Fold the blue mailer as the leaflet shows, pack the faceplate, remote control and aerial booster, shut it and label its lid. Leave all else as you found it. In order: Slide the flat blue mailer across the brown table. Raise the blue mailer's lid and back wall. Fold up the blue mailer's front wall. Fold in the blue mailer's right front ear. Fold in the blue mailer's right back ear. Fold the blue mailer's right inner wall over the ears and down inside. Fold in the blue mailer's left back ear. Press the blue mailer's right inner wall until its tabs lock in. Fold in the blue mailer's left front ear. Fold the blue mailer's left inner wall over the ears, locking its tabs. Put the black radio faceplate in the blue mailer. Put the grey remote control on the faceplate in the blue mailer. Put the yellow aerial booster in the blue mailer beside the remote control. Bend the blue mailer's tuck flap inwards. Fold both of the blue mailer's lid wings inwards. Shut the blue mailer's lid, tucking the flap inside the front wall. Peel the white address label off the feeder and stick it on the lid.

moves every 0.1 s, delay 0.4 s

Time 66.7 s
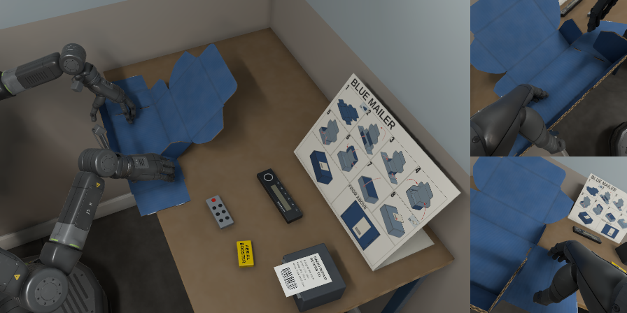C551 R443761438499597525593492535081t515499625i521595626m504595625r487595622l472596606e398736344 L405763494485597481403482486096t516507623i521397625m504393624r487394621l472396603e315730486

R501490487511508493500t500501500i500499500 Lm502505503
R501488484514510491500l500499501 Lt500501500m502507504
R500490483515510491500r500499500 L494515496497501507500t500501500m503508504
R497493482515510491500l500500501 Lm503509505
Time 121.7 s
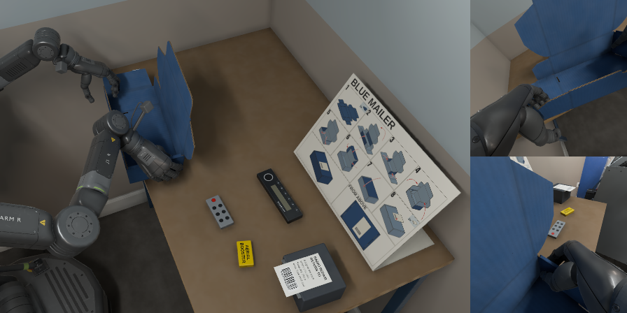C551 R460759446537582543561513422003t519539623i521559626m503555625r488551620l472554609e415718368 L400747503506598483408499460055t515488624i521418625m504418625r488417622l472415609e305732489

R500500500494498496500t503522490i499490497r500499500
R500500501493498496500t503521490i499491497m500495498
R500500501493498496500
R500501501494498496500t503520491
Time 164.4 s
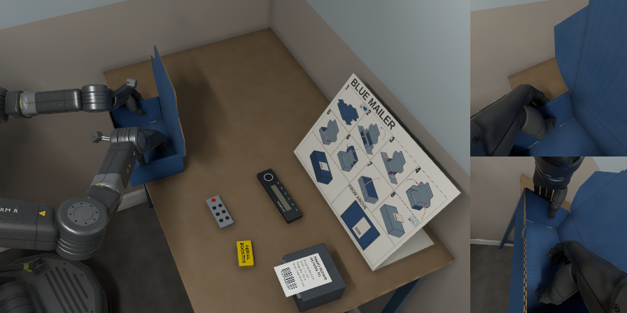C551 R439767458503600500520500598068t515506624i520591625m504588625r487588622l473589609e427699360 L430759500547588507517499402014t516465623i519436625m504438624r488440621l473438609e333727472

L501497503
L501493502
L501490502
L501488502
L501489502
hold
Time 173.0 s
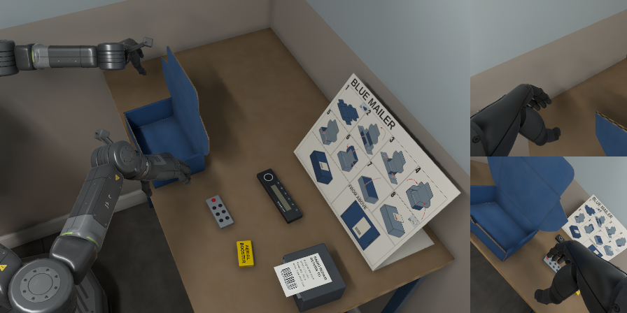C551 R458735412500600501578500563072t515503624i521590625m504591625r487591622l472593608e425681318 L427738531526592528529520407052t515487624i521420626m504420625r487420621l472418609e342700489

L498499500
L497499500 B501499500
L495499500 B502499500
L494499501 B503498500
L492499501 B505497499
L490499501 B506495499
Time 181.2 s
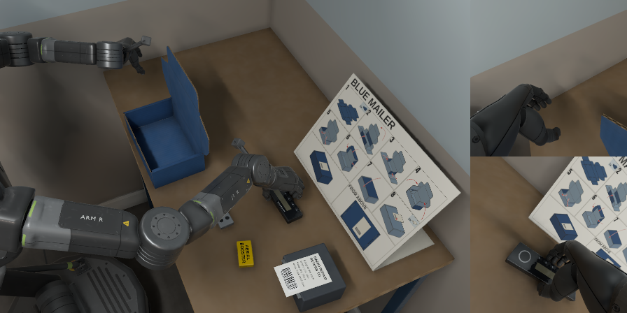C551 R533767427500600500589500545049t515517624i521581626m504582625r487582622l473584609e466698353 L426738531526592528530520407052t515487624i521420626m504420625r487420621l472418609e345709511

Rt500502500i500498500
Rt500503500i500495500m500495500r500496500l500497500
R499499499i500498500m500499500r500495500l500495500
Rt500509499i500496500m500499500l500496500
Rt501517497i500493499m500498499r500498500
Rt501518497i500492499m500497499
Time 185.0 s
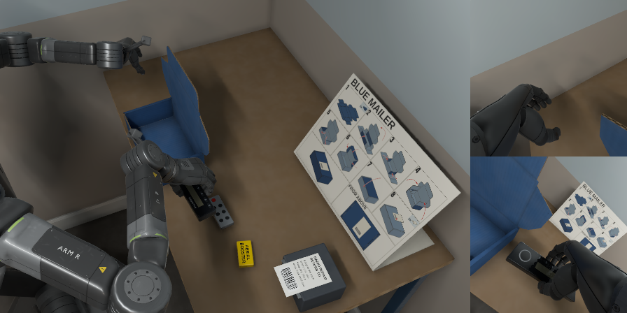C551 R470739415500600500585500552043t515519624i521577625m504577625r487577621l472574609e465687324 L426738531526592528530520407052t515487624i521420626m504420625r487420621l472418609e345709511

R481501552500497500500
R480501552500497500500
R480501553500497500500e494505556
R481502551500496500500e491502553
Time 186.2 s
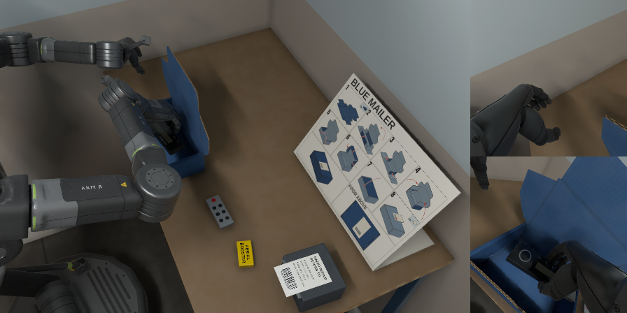C551 R448747468500600499579501561043t515519624i521577625m504577625r487577621l472574609e461697379 L426738531526592528530520407052t515487624i521420626m504420625r487420621l472418609e345709511

R500515499t500504500i500498500m500499500r500499500
R499506499t500499500i500501500m500501500r500501500l500501500
Rt500499500i500501500m500501500r500501500l500502500
R500499498t500499500i500502500m500502500r500502500l500503500
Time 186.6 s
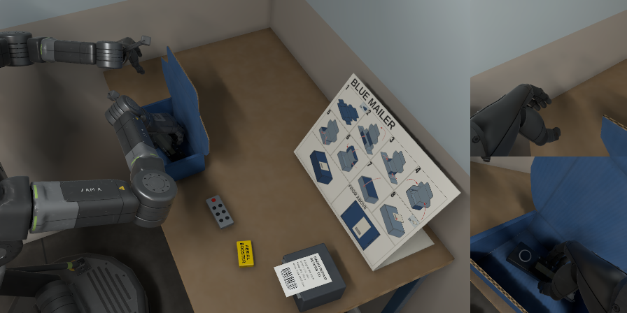C551 R449764470500600500579501561043t515519624i521577625m504577625r487577621l472574609e457705380 L426738531526592528530520407052t515487624i521420626m504420625r487420621l472418609e345709511

Rr500502500
Rt500498500i500503500m500503500r500503500l500503500
Rt500497500r500503500l500503500
Rt500496500i500501500m500501500l500506500
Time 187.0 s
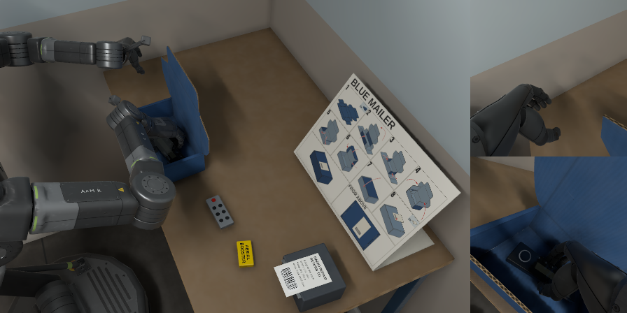C551 R449766470500600500579500561047t515517624i521579625m504579625r487578622l472576609e457706380 L426738531526592528530520407052t515487624i521420626m504420625r487420621l472418609e345709511

hold
Rt500497500i500501500m500501500r500502500l500504500
Rl500503500
hold
Ri500501500
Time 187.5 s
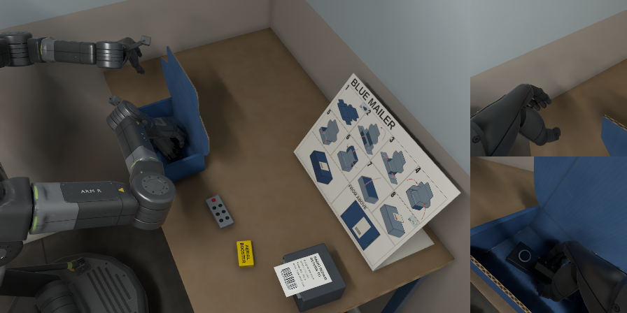C551 R449766470500600500579500561054t515512624i521581625m504581625r487582621l472583609e457706380 L426738531526592528530520407052t515487624i521420626m504420625r487420621l472418609e345709511

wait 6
R500489498
R499477498
R498462498
R498454496e509479502
R501453490e512477495
R504460482500501500500e512480488
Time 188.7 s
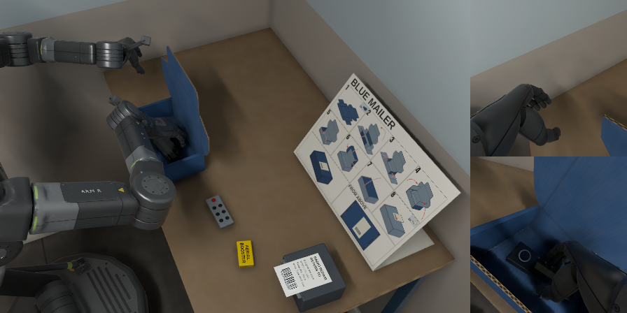C551 R449765470500600500579500561056t515511624i521583625m504582625r487583621l472585609e457706380 L426738531526592528530520407052t515487624i521420626m504420625r487420621l472418609e345709511

R508472470500502500500
R513481459500503500500
R516490450499503500500
R518493446500503500500e511493448
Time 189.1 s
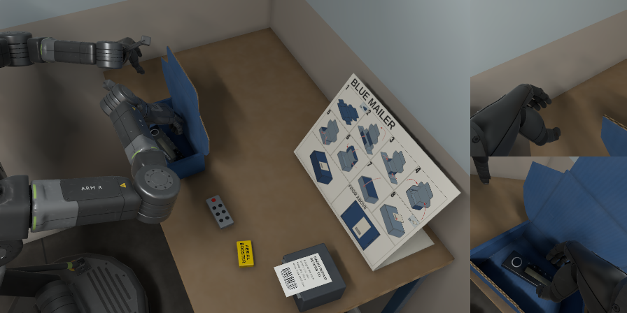C551 R449748468500600500579500561057t515511624i521583625m504582625r487583621l472585609e461698379 L426738531526592528530520407052t515487624i521420626m504420625r487420621l472418609e345709511

R519496446500503500500e508492445
R520497446e504490443
R521497446499502500500
R522498448t500499500i500501500m500501500l500501500
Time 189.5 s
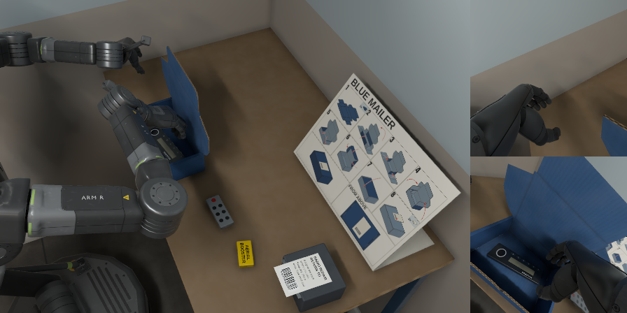C551 R454740451500600500581500558057t515511624i521583625m504582625r487583621l472585609e467694361 L426738531526592528530520407052t515487624i521420626m504420625r487420621l472418609e345709511

R526499452500501500500
R529501459500502500500t500497500i500502500m500503500r501502500l501502500
R533502471500503500500i500502500r501503500
R537503482500504500500i500502500r500503500l500502500
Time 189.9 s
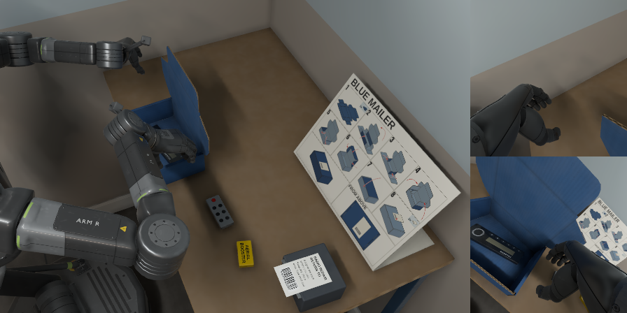C551 R462739432500600500583500556057t515511624i521583625m504582625r487583621l472585609e468691343 L426738531526592528530520407052t515487624i521420626m504420625r487420621l472418609e345709511

R541503491500506500500t500496500i500504500m500504500r500504500l500503500e499493493
R540506496500507500500t500498500i500503500m500503500r500502500
R532516499500505500500t500497500i500503500m500503500r500502500
R521528499500503500500t500499500i500501500m500501500
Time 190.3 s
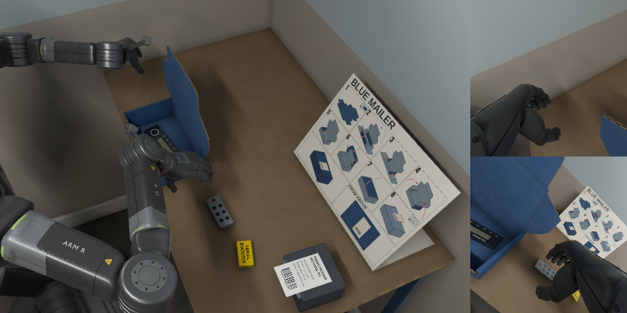C551 R474739415500600500585500553061t515509624i521585625m504585625r488585621l473588609e464687323 L426738531526592528530520407052t515487624i521420626m504420625r487420621l472418609e345709511

R510533499
R502528500500501499500
R498516500
hold
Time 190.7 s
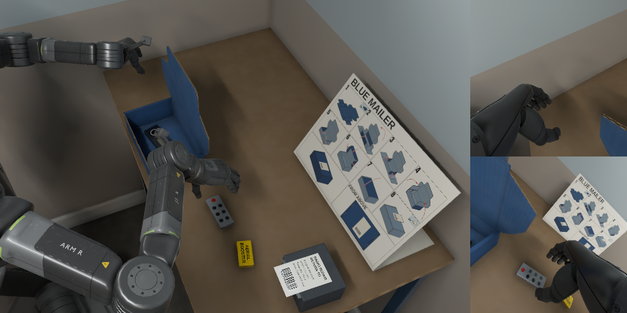C551 R491745413499600500589501546068t515506624i521588625m504588625r488588622l473589609e464688323 L426738531526592528530520407052t515487624i521420626m504420625r487420621l472418609e345710511

R499499500
hold
hold
hold
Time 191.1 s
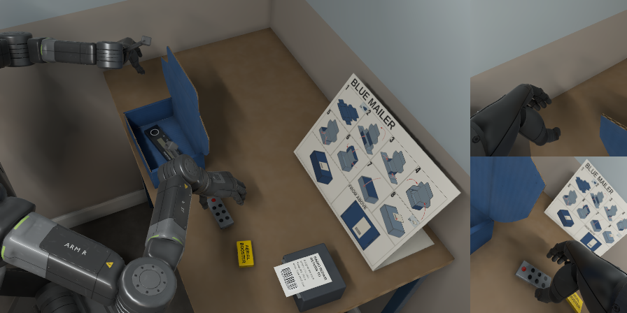C551 R493754413500600500589500545068t515505624i521589625m504589625r488589622l473589609e464691324 L426738531526592528530520407052t515487624i521420626m504420625r487420621l472418609e345710511

hold
hold
R498498501
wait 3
R499505500t500503500i500499500m500499500r500499500l500501500
R498512500t500507500i500496500m500498500r500496500l500498500
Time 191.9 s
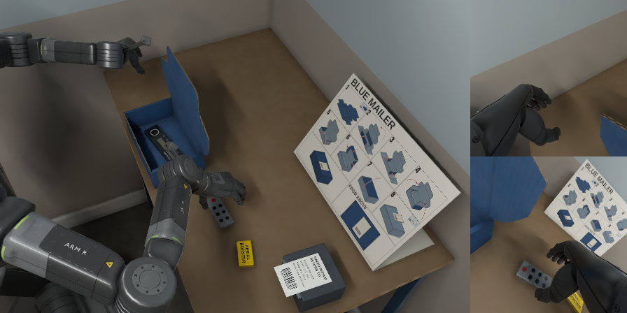C551 R492754413500600500589500545068t515505624i521589625m504589625r488589622l473589609e464691324 L426738531526592528530520407052t515487624i521420626m504420625r487420621l472418609e345710511

R497520500t500503500m500496500
R497522500t500505500m500498500r500495500l500496500
R497521499t500501500i500498500m500498500r500498500l500499500
R498516499t500504500i500495500m500495500r500495500l500496500
R499510499t500503500i500495500e500502503
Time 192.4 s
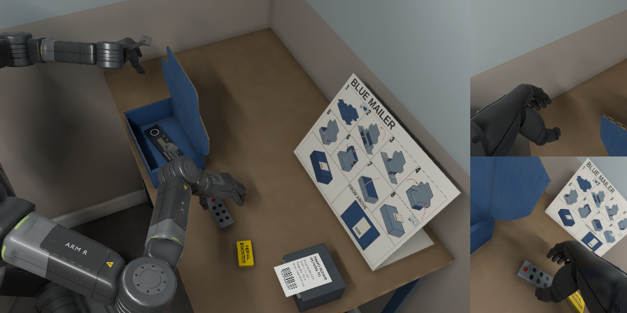C551 R492758413500600500589500545062t515510624i521586625m504587625r488586622l473587609e463693324 L426738531526592528530520407052t515487624i521420626m504420625r487420621l472418609e345710511

R499505500i500496500m500495500
Rt500503500m500499500
R499500500t500509499i500495500m500498500
Rt500501500i500499500m500499500
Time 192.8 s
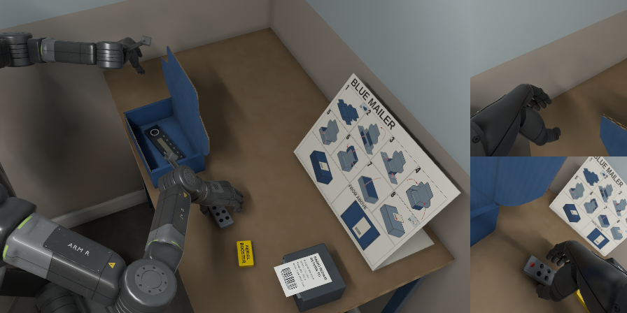C551 R492765413500600500589500545057t515512624i521583625m504584625r488583622l473585610e463696325 L426738531526592528530520407052t515487624i521420626m504420625r487420621l472418609e345710511

Rt500505500i500496500m500497500r500497500l500497500
Rt500499500i500499500m501500500
Rt500505500i500497500m500499500r500495500l500495500
Rt500501500i500498500m500498500r500498500l500499500
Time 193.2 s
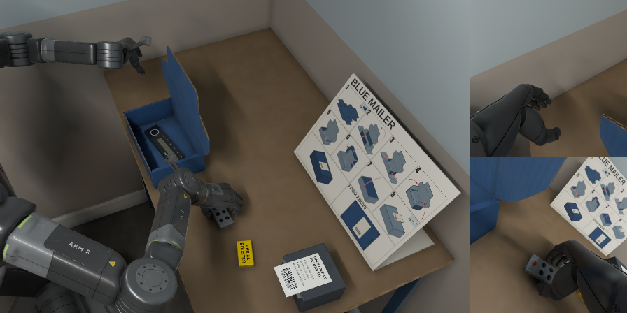C551 R492767413500600500589500545045t515519624i521577625m504580625r488580622l473582609e463696326 L426738531526592528530520407052t515487624i521420626m504420625r487420621l472418609e345709511

Rm500499500r500498500l500498500
Rt500507499i500495499m500498500r500495500l500495500
Rt501514497i500492498m500497499
Rt501514497
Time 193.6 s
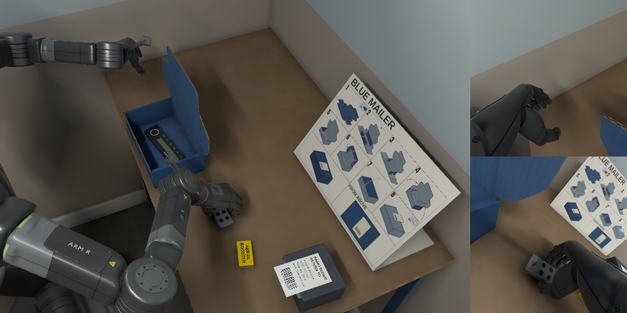C551 R492767413500600500589500545042t515520624i521575625m504578625r488577622l473578609e463696326 L426738531526592528530520407052t515487624i521420626m504420625r487420621l472418609e345709511

Rt501514497i500492499m500497500
Rt500515497i499490499m500497500r500497499l500499500
R499497500l500498500
R499495500t500516496i500489498m500497499
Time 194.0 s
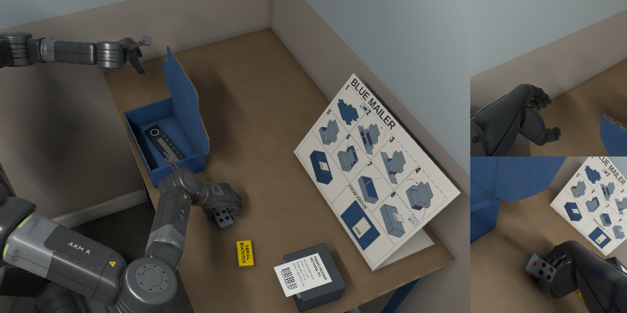C551 R492767413500600500589500545037t515522624i521573625m504576625r488573622l473574609e463696326 L426738531526592528530520407052t515487624i521420626m504420625r487420621l472418609e345709511

R499485500i500489498
R499469500
R499455500
R499451499
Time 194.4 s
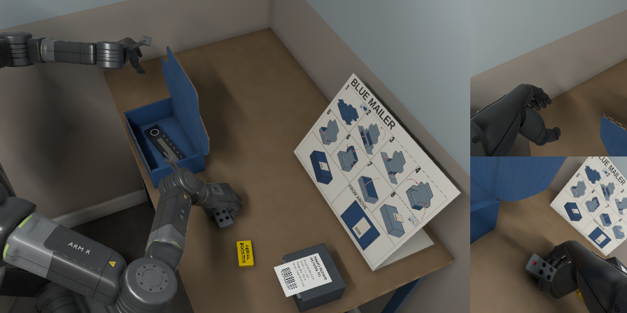C551 R492767413500600500589500545036t516523624i521573626m504574625r487573622l473572609e463696326 L426738531526592528530520407052t515487624i521420626m504420625r487420621l472418609e345709511

R499457500e504481497
R499466500
R499478500
hold
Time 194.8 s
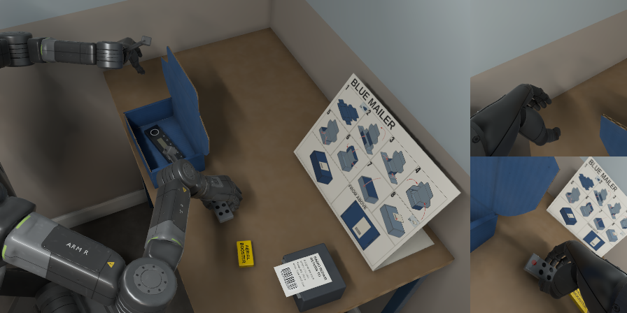C551 R492754413500600500589500545035t516523624i521573626m504574625r487573622l473571609e464691323 L426738531526592528530520407052t515487624i521420626m504420625r487420621l472418609e345709511

hold
R499499499
hold
R497498500
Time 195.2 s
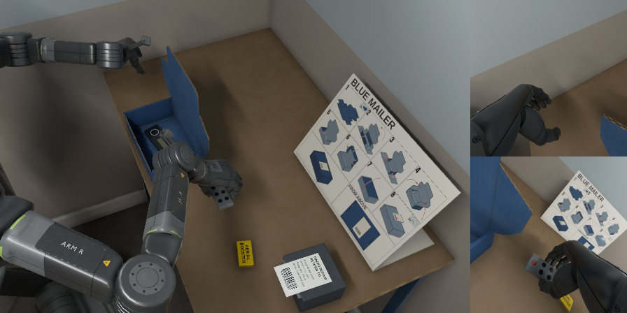C551 R492742413500600500589500545035t516523624i521573626m504574625r487573622l473571609e465686323 L426738531526592528530520407052t515487624i521420626m504420625r487420621l472418609e345709511

R488497500500499500500
R476495501500497500500
R462494502500494500500
R452492506500493500500
R452493516500494500500
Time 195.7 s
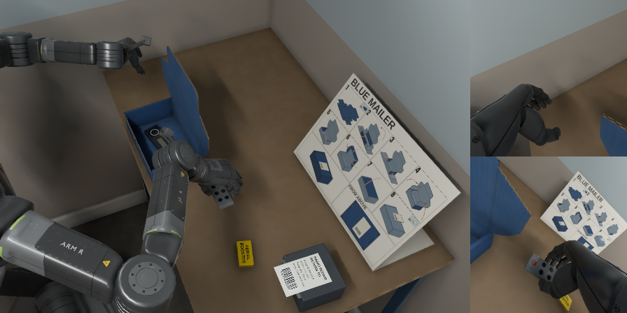C551 R491742413500600500589500545035t516523624i521573626m504574625r487573622l473571609e464686322 L426738531526592528530520407052t515487624i521420626m504420625r487420621l472418609e345709511

R458495528500496500500t499515497e510506532
R466497541
R472498548499499500500
R477500552499498500500
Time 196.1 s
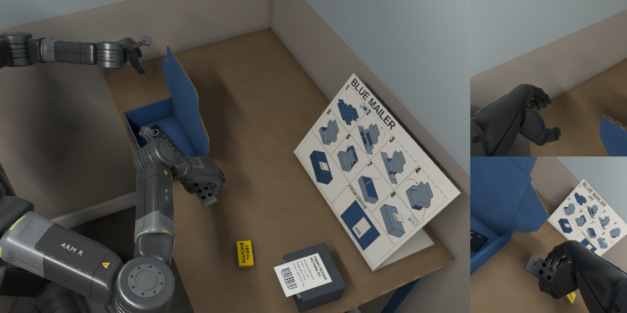C551 R478740414500600500586500551035t516523624i521573626m504574625r487573622l473571609e464687322 L426738531526592528530520407052t515487624i521420626m504420625r487420621l472418609e345709511

R479501554500497500500
R482503554501496500500e498507554
R486506551501495500500e494505551
R490513542500495500500e492507540
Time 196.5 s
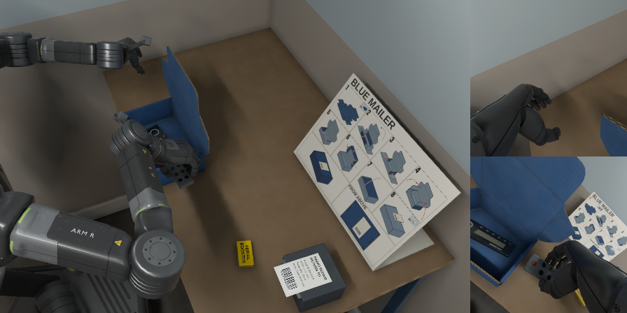C551 R464739429500600500584500554036t515523624i521573626m504574625r487573622l473571609e468691340 L426738531526592528530520407052t515487624i521420626m504420625r487420621l472418609e345709511

R493522532500496500500e491511528
R498533519e491516515
R501540508e492519505
R502537500e493518499
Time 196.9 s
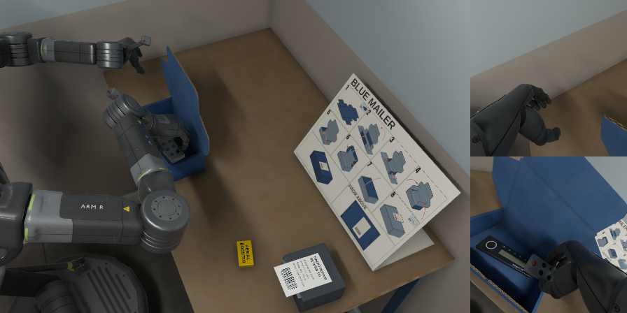C551 R456740451500600500581500559036t515523624i521573626m504574625r487573622l473571609e467694362 L426738531526592528530520407052t515487624i521420626m504420625r487420621l472418609e345709511

R501529499t500512498i500492499r500498500e495513498
R501516499t500504500i500497500m500499500r500499500
R500508499t500499500i500501500m500501500r500501500l500501500
R500501499i500501500m500502500r500501500l500502500
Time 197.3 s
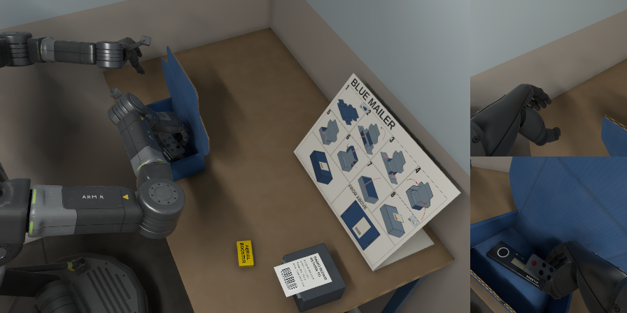C551 R455753461500600499579501562036t515523624i521573626m504574625r487573622l473571609e463700371 L426738531526592528530520407052t515487624i521420626m504420625r487420621l472418609e345709511

Rt500499500i500502500m500502500r500502500l500503500
Rl500502500
Rt500498500i500502500m500501500r500502500l500502500
Rt500497500i500503500m500502500r500503500l500504500
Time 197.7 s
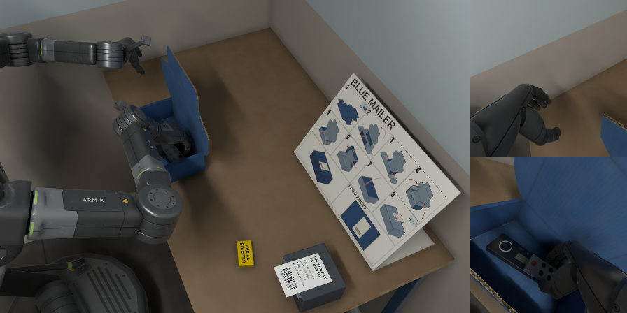C551 R455761461500600499579500562038t515521625i521573626m504574625r487573622l473571609e462703370 L426738531526592528530520407052t515487624i521420626m504420625r487420621l472418609e345709511

Rt500496499m500501500l500506500
Rt500497500
hold
hold
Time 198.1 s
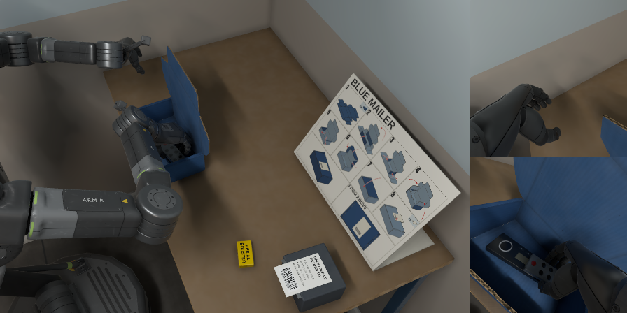C551 R455761461500600500579500562043t515519625i521576626m504577625r487576622l473575610e462703370 L426738531526592528530520407052t515487624i521420626m504420625r487420621l472418609e345709511

Rt501499500i500501500m500502501r500502500l500502500
hold
Rr500501500
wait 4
R500499498
hold
hold
hold
R499490498
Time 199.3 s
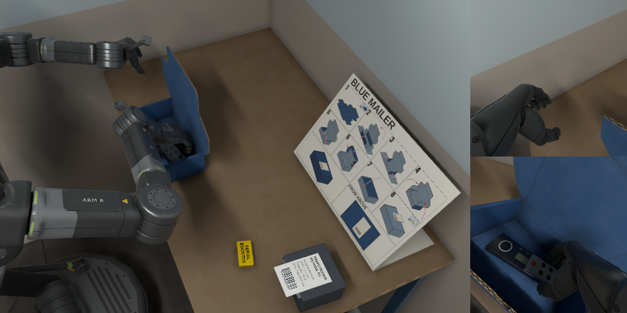C551 R455761461500600500579500562049t515515625i521579626m504579626r487579622l473581610e462703370 L426738531526592528530520407052t515487624i521420626m504420625r487420621l472418609e345709511

R498479498
R498465497
R498458494500501500500
R500459486500504500500e509481492
R503467475500506500500e509483485
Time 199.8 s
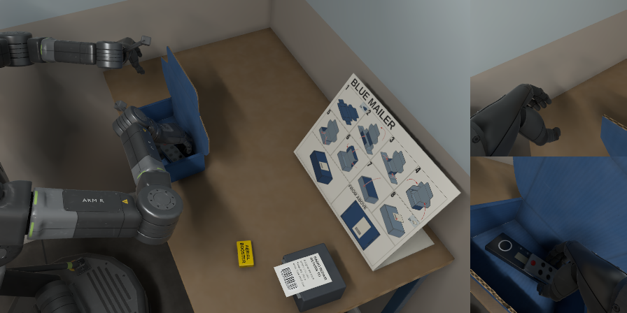C551 R455760460500600499579500562049t515515625i521579626m504579626r487579622l473581610e462703370 L426738531526592528530520407052t515487624i521420626m504420625r487420621l472418609e345709511

R507478462500509500500
R510487453500511500500
R513492448500512500500
R516495447500510500500e503493453
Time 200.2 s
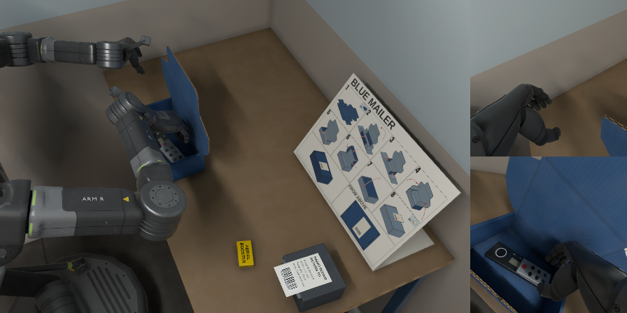C551 R455746458500600500580500560049t515515625i521579626m504579626r487579622l473581610e465697369 L426738531526592528530520407052t515487624i521420626m504420625r487420621l472418609e345709511

R519497447500506500500
R522498448499503500500t500499500i500501500r500501500l500501500
R525499450499503501500
R528500453500504500500t500498500i500502500m500502500r500502500l500502500
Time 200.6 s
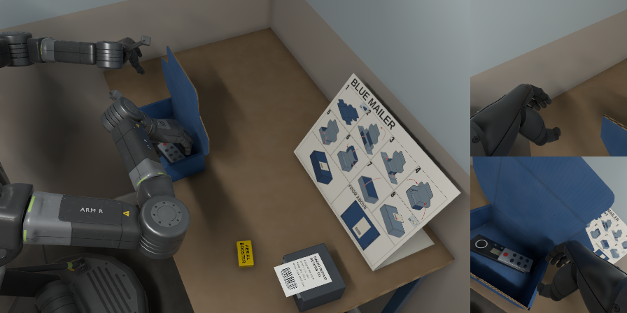C551 R460739438500600500589499546049t515515625i521579626m504579626r487579622l473581610e468693350 L426738531526592528530520407052t515487624i521420626m504420625r487420621l472418609e345709511

R532501457500505500500t500498500e488486454
R536501460500507500500t500498500i500502500m500502500r500502500l500502500e488485461
R540501463500509500500t500497500i500503500m500503500r500503500l500503500e488488469
R541502464500511500500t500498500m500502500r500502500l500502500e489490474
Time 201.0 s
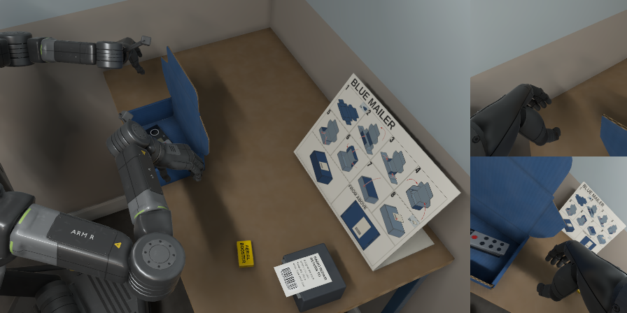C551 R468739420500600500591500542049t515515625i521579626m504579626r487580622l472582610e467690333 L426738531526592528530520407052t515487624i521420626m504420625r487420621l472418609e345709511

R542502465500511500500t500496500i500504500m500504500r500504500l500503500
R542502464500511500500i500502500m500502500r500502500
R541501465500510499500t500495500i500504500m500504500r500504500l501502500
R538504467500510499500l500502499
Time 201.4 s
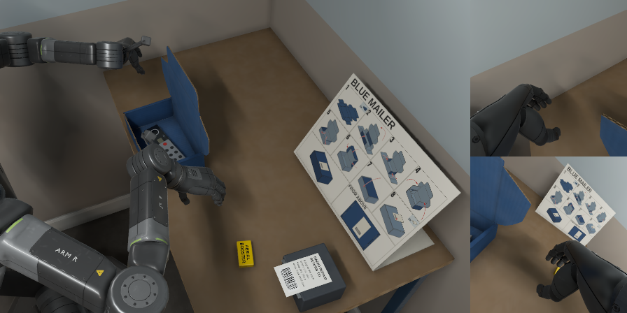C551 R483739404500600500595500533054t515512625i521582626m504582626r487582622l472585610e462685316 L426738531526592528530520407052t515487624i521420626m504420625r487420621l472418609e345709511

R530516475500508499500
R519528484499505500500
R508532492499503500500
R501525498
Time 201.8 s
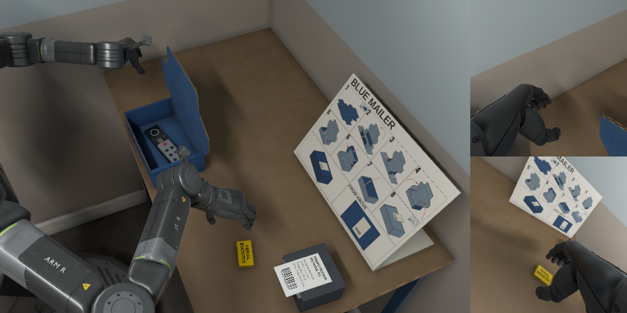C551 R501741389500600500598500518062t515508625i521585626m504585626r487586622l472588609e458682308 L426738531526592528530520407052t515487624i521420626m504420625r487420621l472418609e345710511

R498514501
R498505500
hold
hold
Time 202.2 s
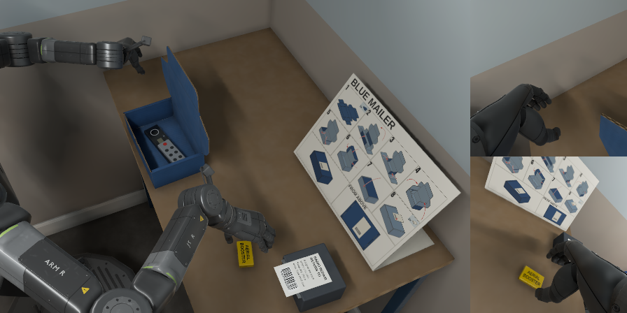C551 R510752381499600500600501510066t515506625i521587626m504587626r487588622l473586610e457685307 L426738531526592528530520407052t515487624i521420626m504420625r487420621l472418609e345710511

hold
hold
hold
R498498502
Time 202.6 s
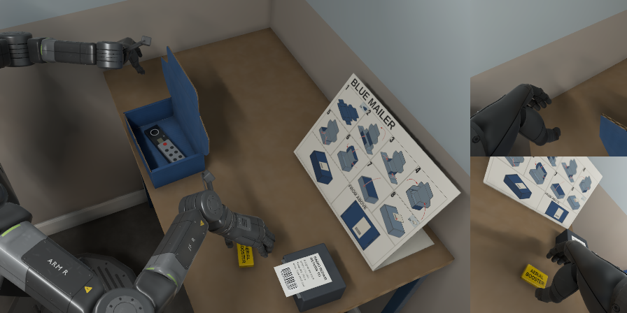C551 R510754381500600500600500509066t515506625i521587626m504587626r487588622l473586610e457686308 L426738531526592528530520407052t515487624i521420626m504420625r487420621l472418609e345710511

hold
hold
R499498500
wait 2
R498505500t500501500i500501500r500499500l499502499
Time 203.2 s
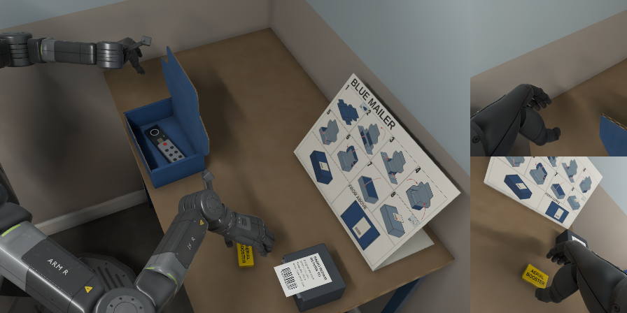C551 R510754382500600500600500509066t515506625i521587626m504587626r487588622l473586610e457686308 L426738531526592528530520407052t515487624i521420626m504420625r487420621l472418609e345710511

R497512500500501500500t500506500i500499500m500498500r500496500l499500499
R496519500t500502500i500500499r500498500l500503499e502504505
R496521500500502500500t500504500i500497500m500495500r500495500l500501499
R497519500t500503500i500496500m500495500l499502499
R498516499t500504500i500495500m500495500r500495500l499499499
R499510499t500504500i500496500m500495500r500496500l499497498
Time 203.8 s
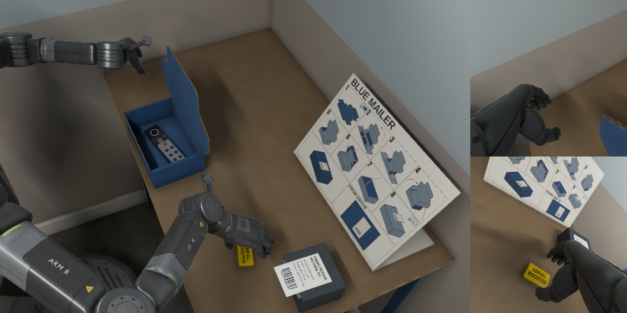C551 R510758382500600500600500509063t515509625i521587626m504586626r487585622l473584611e457687308 L426738531526592528530520407052t515487624i521420626m504420625r487420621l472418609e345710511

R499506500t500504500i500495500
Ri500498500
Rt500508499i500495499m500497499
Rt500501500i500498500m500500499l500501500
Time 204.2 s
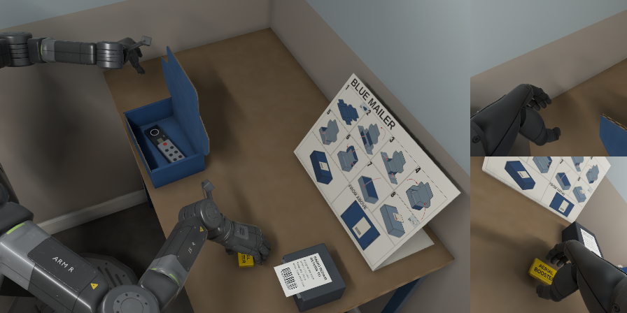C551 R509766382499600500600501507054t515512625i521582625m504580626r487581622l473581611e458689310 L426738531526592528530520407052t515487624i521420626m504420625r487420621l472418609e345709511

Rm500499500r500497500l500498500
Rt500503500i500498500m500498500
Rt500502500m500498500l500497500
Rm500499500r500496500l500497500
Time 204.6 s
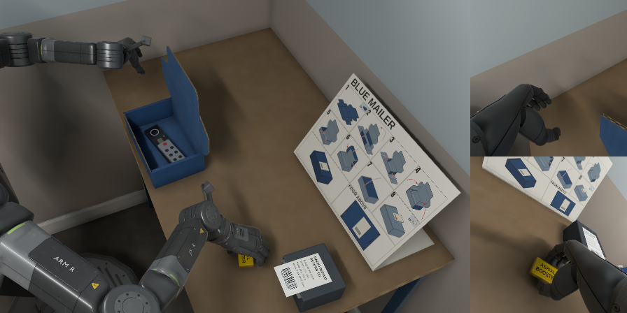C551 R509767382500600500600500507044t515519624i521578625m504576625r487579622l473580609e458690311 L426738531526592528530520407052t515487624i521420626m504420625r487420621l472418609e345709511

Rt500508499i500495500m500498500
Rt499500500i500500501m500501500
Rt500506499i500497500m500498500
Rt501510498i500495499m500497499r500496500l500496500
